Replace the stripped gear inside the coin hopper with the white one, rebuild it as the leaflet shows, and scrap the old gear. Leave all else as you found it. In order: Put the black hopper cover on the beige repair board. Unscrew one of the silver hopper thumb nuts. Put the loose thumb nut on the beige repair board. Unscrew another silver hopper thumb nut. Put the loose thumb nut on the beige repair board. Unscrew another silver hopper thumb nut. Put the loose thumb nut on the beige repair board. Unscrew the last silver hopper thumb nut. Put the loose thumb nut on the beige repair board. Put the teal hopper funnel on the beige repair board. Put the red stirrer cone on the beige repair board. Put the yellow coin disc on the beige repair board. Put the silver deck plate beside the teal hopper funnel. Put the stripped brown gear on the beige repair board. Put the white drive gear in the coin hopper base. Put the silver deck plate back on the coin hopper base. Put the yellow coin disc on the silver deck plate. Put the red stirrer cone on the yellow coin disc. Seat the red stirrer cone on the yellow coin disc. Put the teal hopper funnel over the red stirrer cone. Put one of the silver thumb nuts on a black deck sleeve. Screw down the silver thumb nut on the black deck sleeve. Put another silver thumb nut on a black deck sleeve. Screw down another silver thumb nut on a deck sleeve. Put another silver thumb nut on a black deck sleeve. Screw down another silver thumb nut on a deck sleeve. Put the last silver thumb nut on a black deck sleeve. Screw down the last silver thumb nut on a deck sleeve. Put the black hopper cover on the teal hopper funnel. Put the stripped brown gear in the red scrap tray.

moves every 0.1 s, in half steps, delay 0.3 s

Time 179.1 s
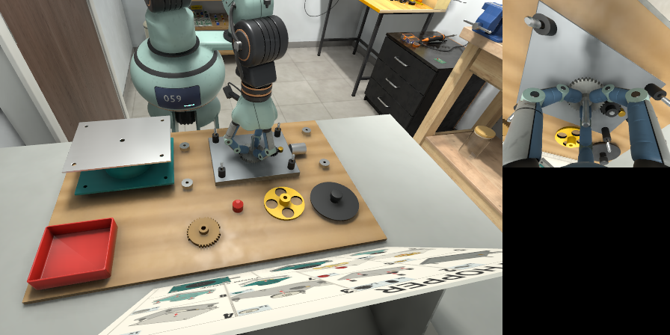C544 R506608374500600500598500521014t500484632i512507632m486507632e471482424

Ri497499499m503498499
Rt500501500i499500500m501499500
Rt500499500i501501500m499501500
Rt500496500i503502500m497502500
Rt500495500i504502500m496502500
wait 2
Rm498501500
R500498500t500494501i507504501m494504501
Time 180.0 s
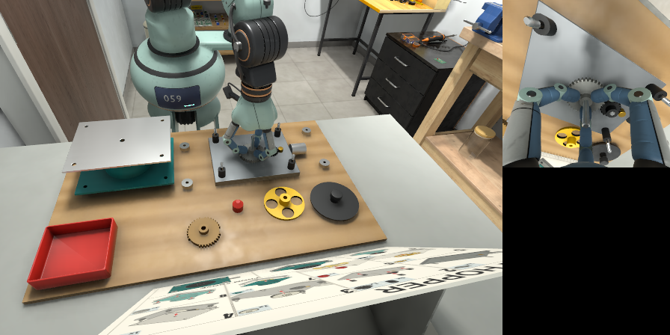C544 R506608374500600500598500521022t500480632i515508632m483508632e471482424

R500474500t500484503i520512507m481512507
R498446499t500480511i528516514m476515514
R486420497t500469513i529517512m472517512
R468404494t500467510i531518507m470518507
R439414488t500463504i528517502m471517502
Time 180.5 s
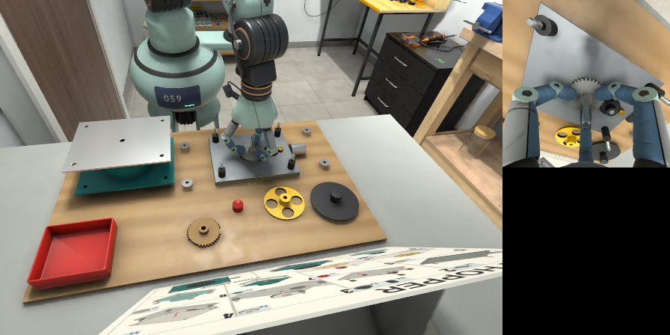C544 R506604374500600500598500521048t500469634i528516637m472516637e470479426

R413438484t500474501
R397466481t500486499
R389486478500498500500
R384496476
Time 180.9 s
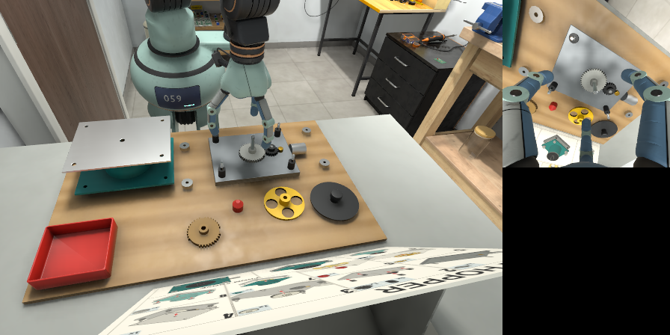C544 R499587373500600500598500521125t500432648i562536648m438536648e463472433

R385498477
R387502479
R385502479
R387502477
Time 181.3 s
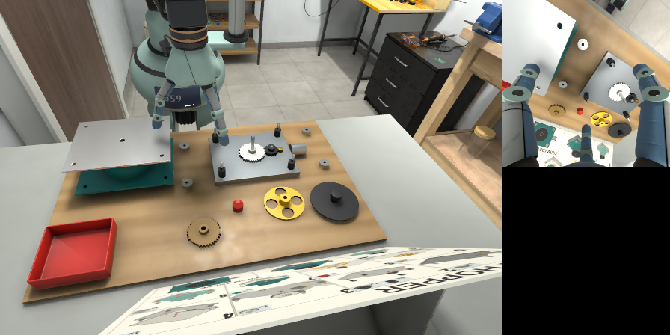C544 R475582368501600500598499522142t500418647i571541647m429541647e453468436

R393504479
R421516484
R453526491499498504500
R478520495
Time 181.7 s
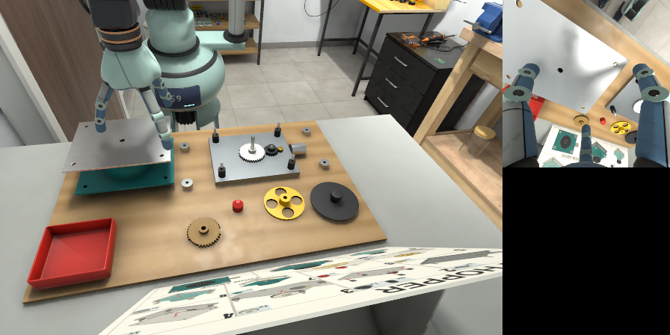C544 R450582363502600500598498522142t500418647i571541647m429541647e445468434

hold
R500500500
hold
hold
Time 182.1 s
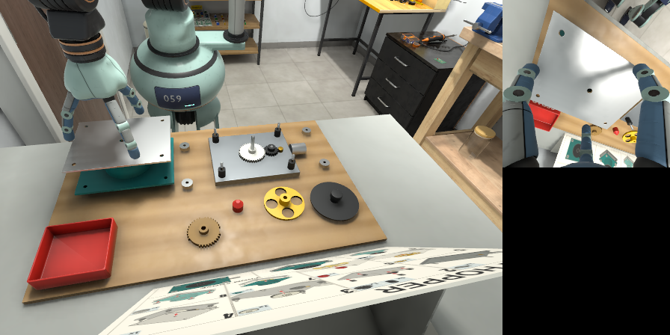C544 R437586361500600500597500523142t500418647i571541647m429541647e441470431

Rt500496498i504502498m496502498
Rt500487492i512507493m488507493
Rt500479485i520511486m480511486
Rt500479483i520511484m480512484
Rt500486488i514508488
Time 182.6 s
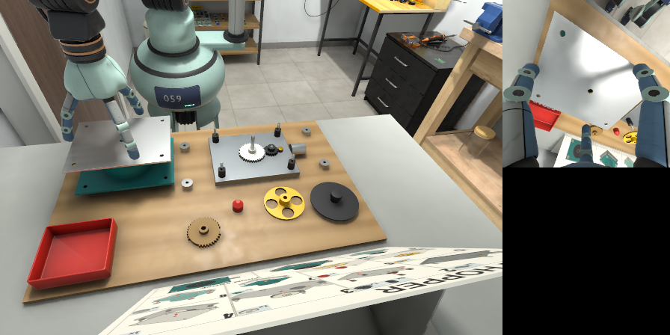C544 R437586361500600500597500522142t500417646i572542646m428541646e441470431

hold
hold
hold
R500524500502502501500
